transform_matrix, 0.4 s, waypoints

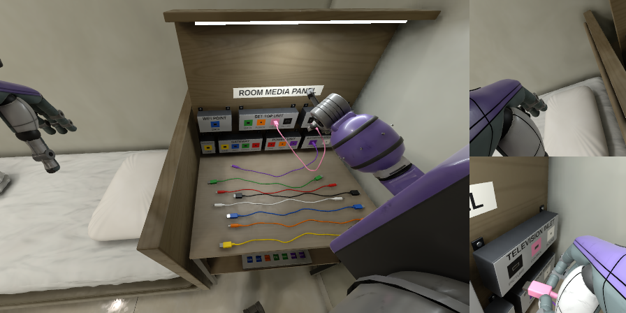R 442 -548 1009, 51 -11 -86, -16 -99 3, 4, tips 19 33 107, 18 59 109, 6 45 62, -10 43 55. L 468 152 1188, 0 0 -100, -100 0 0, 96, tips 15 12 123, 21 -106 124, 4 -106 125, -13 -107 122. Base. Head -27 46. Camera 130 -36 1377, 62 -31 -72, -45 -89 0
right matrix: 0.848 -0.160 0.506 0.442 -0.123 -0.987 -0.106 -0.548 0.516 0.028 -0.856 1.009; gripper: 0.004; thumb: 0.019 0.033 0.107; index: 0.018 0.059 0.109; middle: 0.006 0.045 0.062; ring: -0.010 0.043 0.055
left matrix: 0.000 -1.000 0.002 0.468 -1.000 0.000 -0.003 0.152 0.003 -0.002 -1.000 1.188; gripper: 0.096; thumb: 0.015 0.012 0.123; index: 0.021 -0.106 0.124; middle: 0.004 -0.106 0.125; ring: -0.013 -0.107 0.122
base: 0.000 0.000 0.000
head: -0.467 0.799

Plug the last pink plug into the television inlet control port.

right matrix: 0.807 -0.372 0.460 0.432 -0.297 -0.927 -0.228 -0.634 0.511 0.048 -0.858 0.993; gripper: 0.000; thumb: 0.021 0.061 0.086; index: 0.025 0.031 0.085; middle: 0.006 0.045 0.063
left matrix: 0.000 -1.000 0.001 0.468 -1.000 0.000 -0.002 0.153 0.002 -0.001 -1.000 1.187
